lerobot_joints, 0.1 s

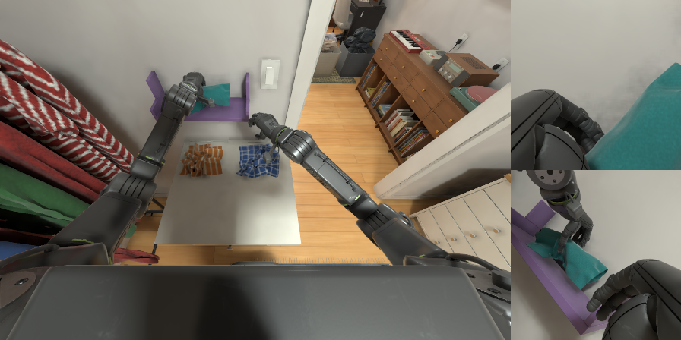R joints 30 25 -44 109 15 -38 25, 567 24 1137, 50 36 -79, 64 45 62, 30, tips 13 18 104, 17 60 105, 3 60 106, -10 61 102, -23 63 92. L joints 45 21 -28 77 2 -40 32, 751 228 1172, 62 0 -79, -79 0 -62, 43, tips 14 0 105, 18 -56 106, 3 -55 104, -11 -53 103, -23 -51 92. Torso joints 908. Base. Head 0 57. Camera 125 29 1567, 54 -2 -84, 0 -100 2
{"right_j1.pos": 29.6, "right_j2.pos": 25.1, "right_j3.pos": -43.6, "right_j4.pos": 109.2, "right_j5.pos": 15.5, "right_j6.pos": -38.3, "right_j7.pos": 25.1, "right_grip.pos": 37, "right_thumb_x.pos": 12.6, "right_thumb_y.pos": 17.8, "right_thumb_z.pos": 104.4, "right_index_x.pos": 17.3, "right_index_y.pos": 60.3, "right_index_z.pos": 105.2, "right_middle_x.pos": 3.2, "right_middle_y.pos": 60.4, "right_middle_z.pos": 105.6, "right_ring_x.pos": -10.5, "right_ring_y.pos": 61.2, "right_ring_z.pos": 102.1, "right_little_x.pos": -23.2, "right_little_y.pos": 63.0, "right_little_z.pos": 91.7, "left_j1.pos": 44.6, "left_j2.pos": 20.7, "left_j3.pos": -28.1, "left_j4.pos": 76.8, "left_j5.pos": 2.1, "left_j6.pos": -40.4, "left_j7.pos": 31.8, "left_grip.pos": 53, "left_thumb_x.pos": 14.1, "left_thumb_y.pos": 0.3, "left_thumb_z.pos": 104.5, "left_index_x.pos": 17.7, "left_index_y.pos": -55.6, "left_index_z.pos": 106.4, "left_middle_x.pos": 3.4, "left_middle_y.pos": -55.0, "left_middle_z.pos": 104.5, "left_ring_x.pos": -10.6, "left_ring_y.pos": -52.6, "left_ring_z.pos": 103.0, "left_little_x.pos": -23.1, "left_little_y.pos": -50.8, "left_little_z.pos": 91.6, "t1.pos": 908.4, "forward.pos": 0.0, "left.pos": 0.0, "turn_left.pos": 0.0, "pan.pos": 0.1, "tilt.pos": 57.3}

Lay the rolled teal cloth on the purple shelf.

{"right_j1.pos": 29.6, "right_j2.pos": 25.1, "right_j3.pos": -43.6, "right_j4.pos": 109.2, "right_j5.pos": 15.5, "right_j6.pos": -38.3, "right_j7.pos": 25.1, "right_grip.pos": 37, "right_thumb_x.pos": 12.6, "right_thumb_y.pos": 17.4, "right_thumb_z.pos": 104.4, "right_index_x.pos": 17.3, "right_index_y.pos": 60.1, "right_index_z.pos": 105.2, "right_middle_x.pos": 3.2, "right_middle_y.pos": 60.1, "right_middle_z.pos": 105.6, "right_ring_x.pos": -10.5, "right_ring_y.pos": 61.4, "right_ring_z.pos": 102.1, "right_little_x.pos": -23.1, "right_little_y.pos": 62.6, "right_little_z.pos": 91.7, "left_j1.pos": 44.6, "left_j2.pos": 20.8, "left_j3.pos": -28.1, "left_j4.pos": 76.9, "left_j5.pos": 2.2, "left_j6.pos": -40.5, "left_j7.pos": 31.8, "left_grip.pos": 35, "left_thumb_x.pos": 13.1, "left_thumb_y.pos": -17.3, "left_thumb_z.pos": 104.5, "left_index_x.pos": 17.3, "left_index_y.pos": -43.3, "left_index_z.pos": 102.8, "left_middle_x.pos": 3.4, "left_middle_y.pos": -54.7, "left_middle_z.pos": 104.1, "left_ring_x.pos": -10.9, "left_ring_y.pos": -49.7, "left_ring_z.pos": 102.1, "left_little_x.pos": -23.0, "left_little_y.pos": -51.2, "left_little_z.pos": 91.7, "t1.pos": 908.4, "forward.pos": 0.1, "left.pos": -0.1, "turn_left.pos": 0.0, "pan.pos": 0.1, "tilt.pos": 57.3}
